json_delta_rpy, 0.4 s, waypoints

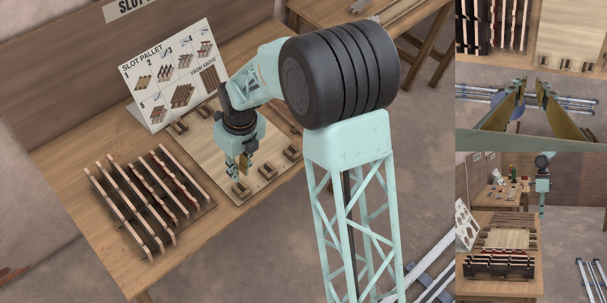R 673 -232 1079, -1 -2 -100, -1 -100 2, 25. Base. Camera 181 231 2171, 43 -37 -83, -64 -77 1

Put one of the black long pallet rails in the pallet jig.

{"arm": {"position": {"x": 106.7, "y": 108.3, "z": -1.2}, "rotation": {"roll": 0.9, "pitch": -0.8, "yaw": 0.1}}}
